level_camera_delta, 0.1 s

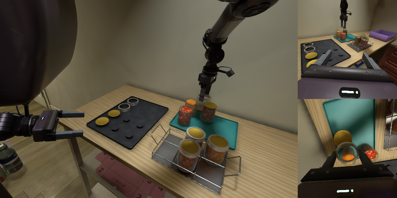R 296 331 652, 0 100 0, -63 0 -78, 70. L -233 321 398, 93 18 33, 34 0 -94, 100. Base. Camera 476, 1 48 88, 100 -3 0

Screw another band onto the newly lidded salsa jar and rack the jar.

R531503489500490500492 L500500500 B500500500
